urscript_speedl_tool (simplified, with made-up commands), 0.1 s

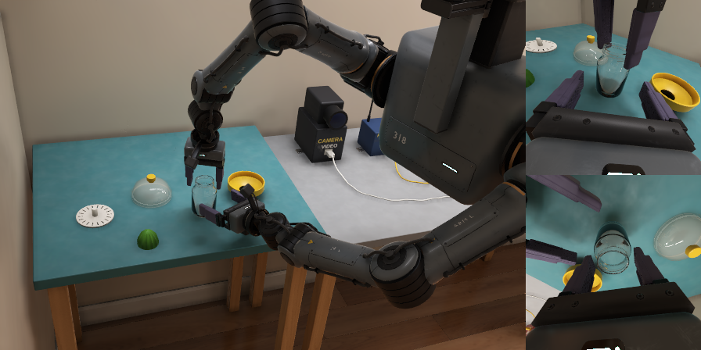R -79 813 1175, 1 99 13, -100 0 9, 66. L -35 847 1131, -67 20 72, 73 0 68, 94. Base. Camera 911, 5 55 83, 100 -9 0

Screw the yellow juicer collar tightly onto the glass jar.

right: speedl(in_tool([-0.035, 0.007, -0.076, -0.02, 0.04, -0.04]), a=5)
right: rq_move(77)
left: speedl(in_tool([0.000, 0.000, 0.000, 0.00, 0.00, 0.00]), a=5)
left: rq_move(0)
set_base([0.000, 0.000, 0.00])
